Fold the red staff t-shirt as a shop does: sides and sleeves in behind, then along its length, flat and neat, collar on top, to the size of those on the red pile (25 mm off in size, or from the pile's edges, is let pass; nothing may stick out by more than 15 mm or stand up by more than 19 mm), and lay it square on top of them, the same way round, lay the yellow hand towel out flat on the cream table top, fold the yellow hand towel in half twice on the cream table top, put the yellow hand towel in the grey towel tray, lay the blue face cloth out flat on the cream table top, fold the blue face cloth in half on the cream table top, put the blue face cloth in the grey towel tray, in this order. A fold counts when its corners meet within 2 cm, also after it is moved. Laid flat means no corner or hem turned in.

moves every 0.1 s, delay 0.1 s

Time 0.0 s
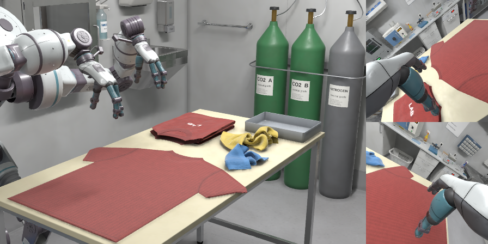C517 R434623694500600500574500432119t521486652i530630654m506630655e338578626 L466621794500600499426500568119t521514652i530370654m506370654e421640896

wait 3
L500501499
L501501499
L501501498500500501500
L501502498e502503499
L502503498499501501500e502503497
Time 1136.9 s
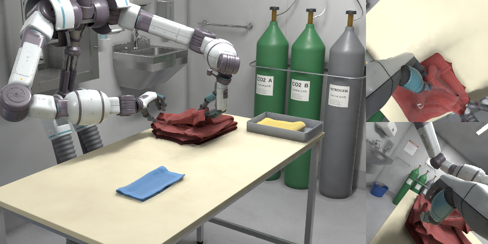C517 R472665827539575553544434561044t522526653i530590655m506590655e343627730 L525658809434559547452419534000t521451654i531433656m506435655e527594904

R500504500
R500505500
R499505500
R499504500
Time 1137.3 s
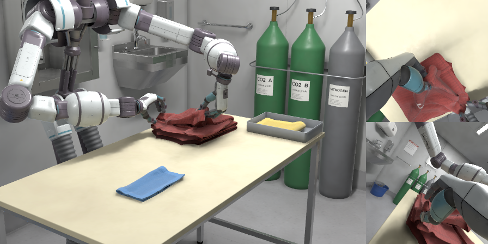C517 R472667827539575553544434561044t522526653i530590655m506590655e343629731 L526658809434559547452419534000t521451654i531433656m506435655e527594904

R500504500
R500504500
R500505500
R500504500
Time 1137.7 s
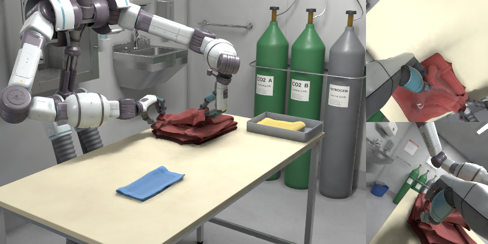C517 R472668827539575553544434561044t522526653i530590655m506590655e342630732 L526658809434559547452419534000t521451654i531433656m506435655e527594904

R500504500
R500504500
R500504500
R500500500
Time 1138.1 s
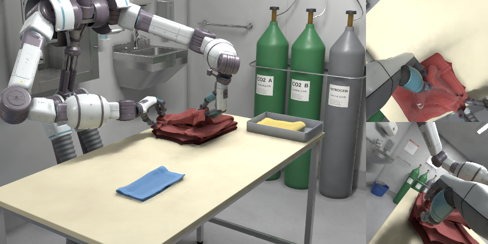C517 R472670827539575553544434561042t522528653i530590655m506590655e342631733 L525658809434559547452419534000t521451654i531433656m506435655e527594904

Rt499496501
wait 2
Rt500496501
hold
Rt500495501
R500500501501500499500
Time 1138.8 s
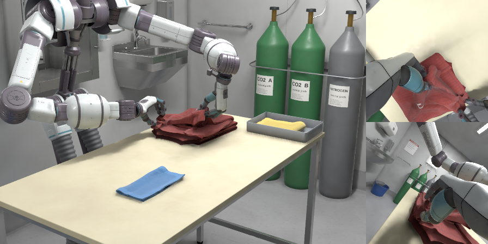C517 R472670827539575553544434561043t521527653i530590655m506590655e342631732 L525658809434559547452419534000t521451654i531433656m506435655e527594904

R500500500502500499500
R500500499503499498500
R500499499504499497500t500495500
R499499499506500496500
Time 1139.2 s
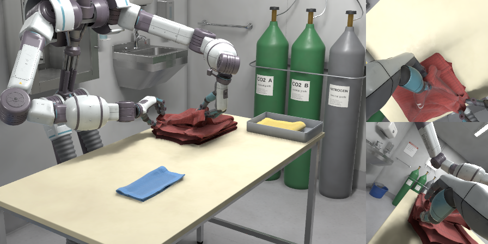C517 R472669827540572556542431559044t522526654i530590655m506590655e341632734 L525658809434559547452419534000t521451654i531433656m506435655e527594904

R499498498506500496500
R499498498505500496500
R500498499504500497500t500499500
R501500500503500498500
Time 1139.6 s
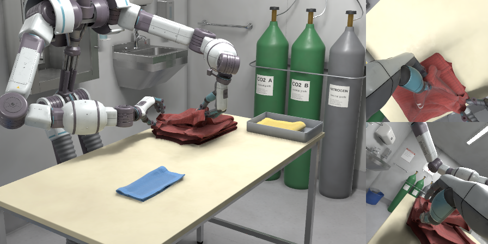C517 R472668826544565561538424553047t521523654i530590655m506590655e336638740 L525658809434559547452419534000t521451654i531433656m506435655e527594904

R501500501t500501500
R502500502
R503500503t500502500
R504500504
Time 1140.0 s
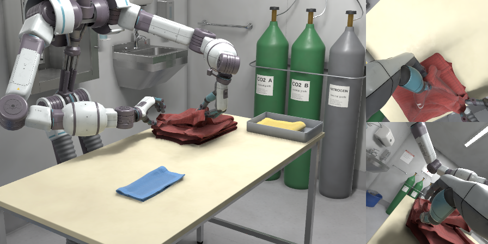C517 R473668827545564563537423552046t521524654i530590655m506590655e336641742 L526658809434559547452419534000t521451654i531433656m506435655e527594904

R504500504t500502500
R504500504
R504500505
R504499505
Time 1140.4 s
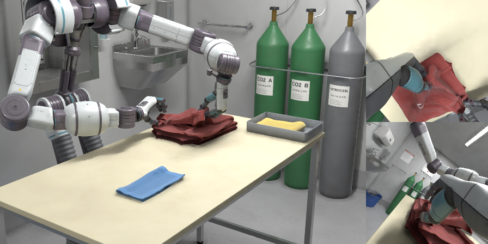C517 R474668829545564563537423552045t522525654i530590655m506590655e338641743 L526658809434559547452419534000t521451654i531433656m506435655e527594904

R504499504e506499498
R503500503
R502501503t500501499
R502500502
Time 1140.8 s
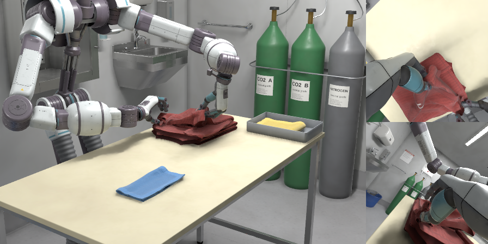C517 R476667830545564563537423552044t522525654i530590655m506590655e340641742 L526658809434559547452419534000t521451654i531433656m506435655e527594904

hold
Rt499500500
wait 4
R499501499
R498501498
R498501498
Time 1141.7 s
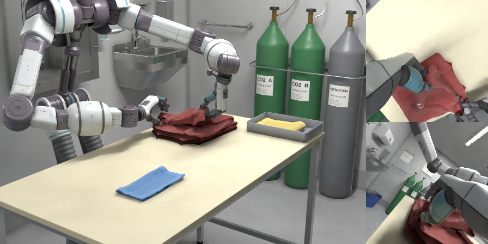C517 R476667831545564563537423552044t521526653i530590655m506590655e340642743 L526658809434559547452419534000t521451654i531433656m506435655e527594904

R498501498500500501500
R498501498499500501500
R498500497
R498500497499500501500t500499500
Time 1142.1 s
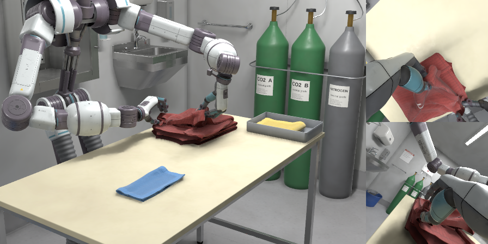C517 R475668830544565562538424552044t521526653i530590655m506590655e340641742 L525658809434559547452419534000t521451654i531433656m506435655e527594904

R498500497499500501500
R498500497499500501500
R498500497499500501500
R498500497
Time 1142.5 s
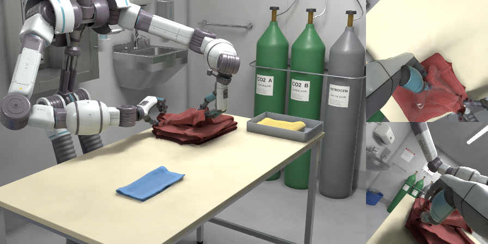C517 R474668828544566561539425553044t521526653i530590655m506590655e339639740 L526658809434559547452419534000t521451654i531433656m506435655e527594904

R498501497499500501500
R498501498498500501500
R498500497
R497500497499500501500
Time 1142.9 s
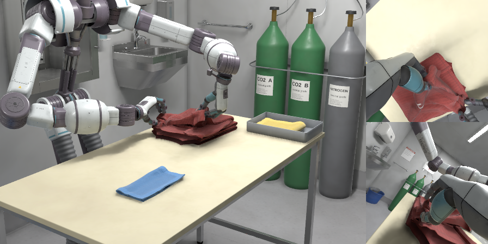C517 R473668827543568560540426555044t521526653i530590655m506590655e339638739 L525658809434559547452419534000t521451654i531433656m506435655e527594904

R498500498
R498500498499500501500
R498501497
R499500498
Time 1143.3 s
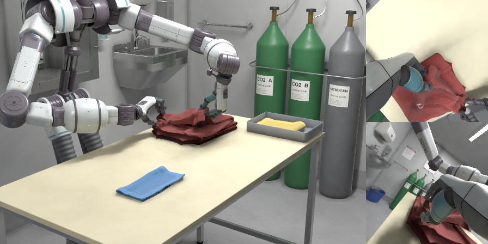C517 R472668826542569559541428556044t521526653i530590655m506590655e338636738 L525658809434559547452419534000t521451654i531433656m506435655e527594904

hold
hold
R500498500
R500496499499500500500
R500493499
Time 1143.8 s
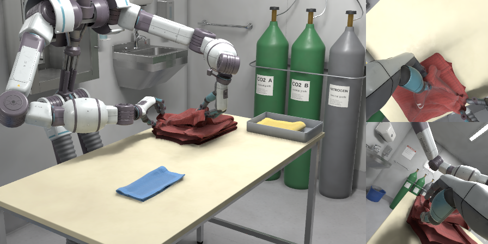C517 R472668825542569559541428556044t521526653i530590655m506590655e338635737 L526658809434559547452419534000t521451654i531433656m506435655e527594904

R501491499499500501500e504490491
R501490499499500501500e505489490
R501489498499500501500
R500490498499499501500
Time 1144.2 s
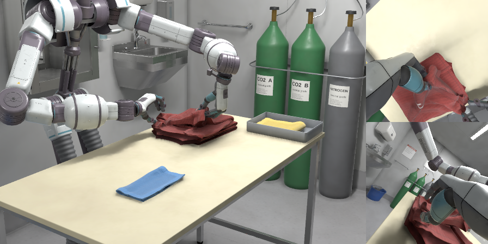C517 R472664825541571557541429557044t521525653i530590655m506590655e339632734 L526658809434559547452419534000t521451654i531433656m506435655e527594904

R501491497498499501500
R502493496498500501500
R503494494498500501500
R504494492498500501500
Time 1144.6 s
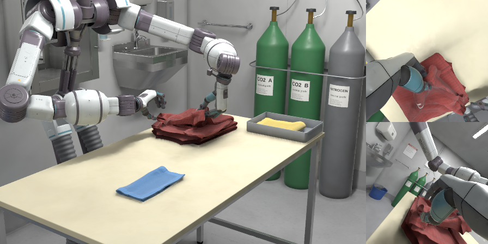C517 R472661823540573556542431559044t521525653i530590655m506590655e341628731 L526658809434559547452419534000t521451654i531433656m506435655e527594904

R505494490498500501500
R505495490498500502500
R504496490498500502500
R504497492498500501500
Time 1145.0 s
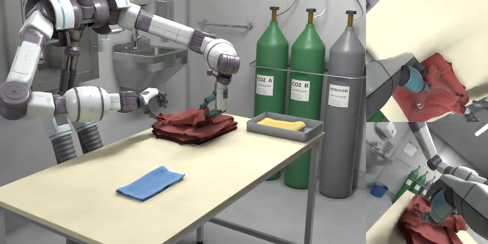C517 R474659819538575554544434561044t521525653i530590655m506590655e343624728 L525658809434559547452419534000t521451654i531433656m506435655e527594904

R503498494499500501500
hold
hold
hold
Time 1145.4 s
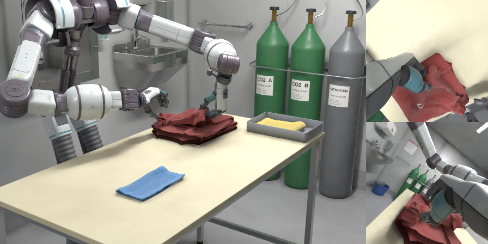C517 R475658817537577552544436563044t521525653i530590655m506590655e344623727 L526658809434559547452419534000t521451654i531433656m506435655e527594904

hold
R500500501499501500500t500502500i500497500m500497500
R501500502498501501500t500506500i500493500m500493500e505491494
R503499503497502503500t500509500i500491500m500490500
R504498505496503504500t500510500i500490500m500489500
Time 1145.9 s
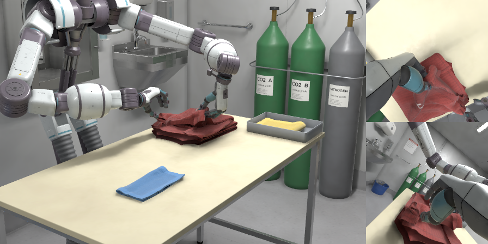C517 R476658817537578551545437563039t521528653i530587655m506587655e345621725 L525658809434559547452419534000t521451654i531433656m506435655e527594904

R505498507495504504500t500510500i500489500m500489500
R506497508494505505500t500509500i500495500m500495500
R506497508493505505500t500508501i500495500m500495500
R506497508493505505500t500503500i500496500
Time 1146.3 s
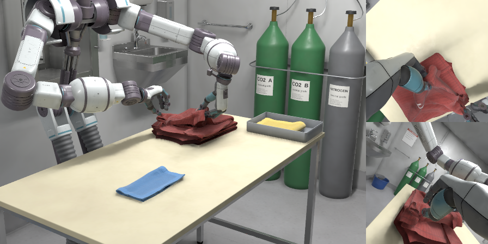C517 R478657820535583543553445564014t521540653i530575655m506574655e352612720 L525658809434558547452419534000t521451654i531433656m506435655e527594904

R506497509494505506500t500499500i500499500m500499500
R506497508494505506500t501504499i500496499m500498499e518497500
R506498508494504506500t500502500i500499500m500499500e515504503
R506498507494504505500e514508505
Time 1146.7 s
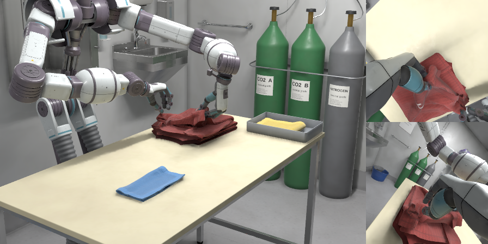C517 R480657823530590532562456565008t521543653i530572655m506572655e361605717 L526658809434558547452419534000t521451654i531433656m506435655e527594904

R506501506494504505500
R505503506495504505500
R505504506495503505500
R505507506495503505500
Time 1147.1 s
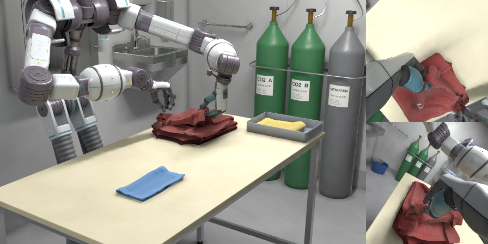C517 R482657825524594523569467564006t521545653i530571655m506571655e367609720 L525658809434558547452419534000t521451654i531433656m506435655e527594904

R506509506495503505500
R505509506496503505500
R504508505496502504500
R504508504496502503500
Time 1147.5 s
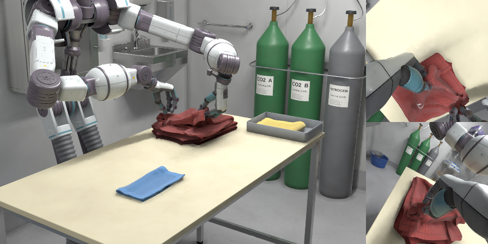C517 R484661828518597515574477563006t521545653i530571655m506571655e374613723 L526658809434559547452419534000t521451654i531433656m506435655e527594904

R503506503497502503500
R502504502
R501502501
hold
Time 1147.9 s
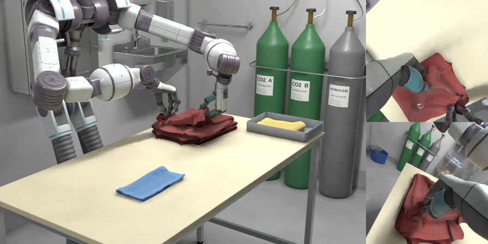C517 R485663829514598511576482562006t521545653i530571655m506571655e378614725 L526658809434559547452419534000t521451654i531433656m506435655e527594904

hold
hold
R500500499500500501500
hold
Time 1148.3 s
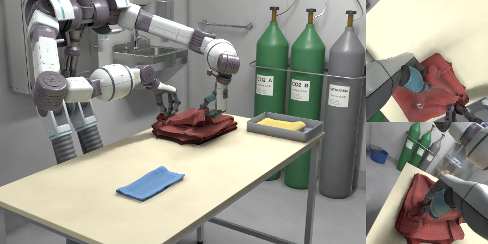C517 R485664829514598511576482562006t521545653i530571655m506571655e378615725 L525658809434559547452419534000t521451654i531433656m506435655e527594904

R500501500
R499502500
R500502500
R500502500
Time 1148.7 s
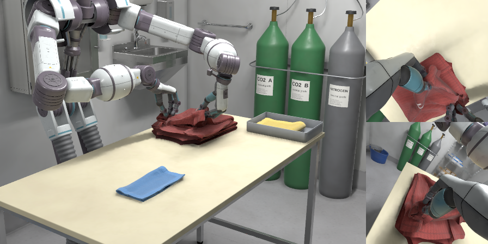C517 R485664829513599511576483562006t521545653i530571655m506571655e378615725 L525658809434559547452419534000t521451654i531433656m506435655e527594904

R500503500
R500504500
R500503500
R500503501
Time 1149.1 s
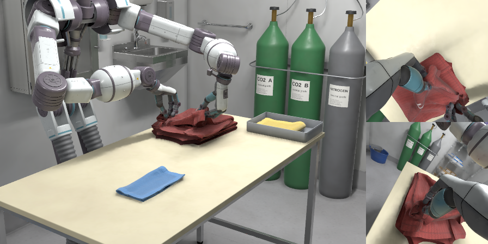C517 R485666829513599511576483562006t521545653i530571655m506571655e378615725 L526658809434559547452419534000t521451654i531433656m506435655e527594904

R500503500
R500504500
R500504500
R500504500
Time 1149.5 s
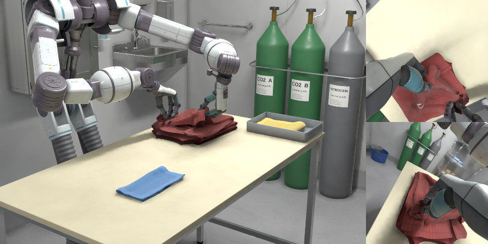C517 R485667829513599511576483562006t521545653i530571655m506571655e378616725 L526658809434559547452419534000t521451654i531433656m506435655e527594904

R500504500
R500504500
R500504500
R500504500
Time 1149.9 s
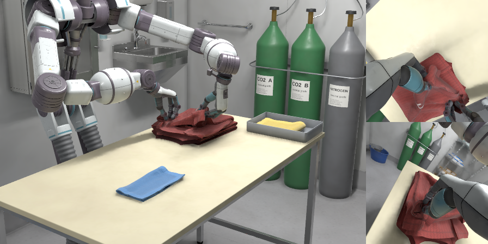C517 R485669829513599511576483562006t521545653i530571655m506571655e378616726 L526658809434559547452419534000t521451654i531433656m506435655e527594904

R500504500
R500504500
R499504500
R499504500
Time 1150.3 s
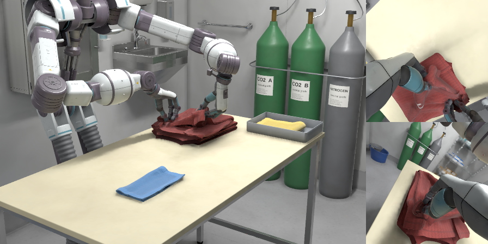C517 R485670829513599511576483562006t521545653i530571655m506571655e377617726 L526658809434559547452419534000t521451654i531433656m506435655e527594904

R500504500
R500504500
R500499500
hold
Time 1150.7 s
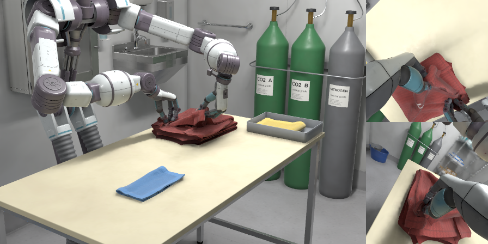C517 R485672829513599511576483562006t521545653i530571655m506571655e377618727 L525658809434559547452419534000t521451654i531433656m506435655e527594904

hold
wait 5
R500501500
L500500499
R500502500 L499501499
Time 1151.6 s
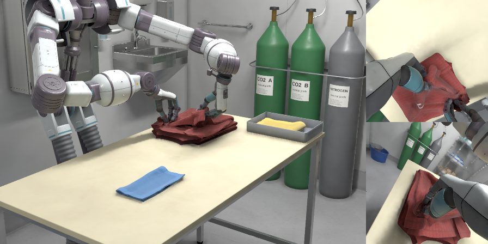C517 R485671829513599511576483562006t521545653i530571655m506571655e377618726 L525658809434559547452419534000t521451654i531433656m506435655e527594904

R500502499 L499501499
R499501499 L499501499
R498500499 L500501498
R497500498 L500501498
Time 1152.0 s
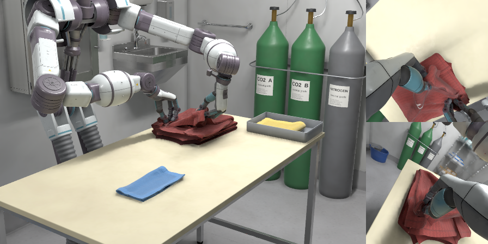C517 R485672828513599511576483562006t521545653i530571655m506571655e377618726 L525658808434558547452419534000t521451654i531433656m506435655e526595904

R497501498t500499500 L499501498
R497500497 L499501498
R496500497 L499501498
R496500497 L499501498
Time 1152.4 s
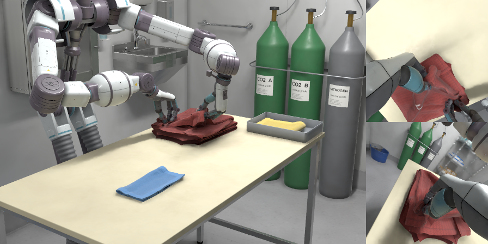C517 R484672828513599511576483562006t521545653i530571655m506571655e375618726 L525658807434558547452419534000t521451654i531433656m506435655e526595903

R496501497 L499502498
R496501497i499499499 L499502498
R496500497 L499501498
R496500497 L499501498
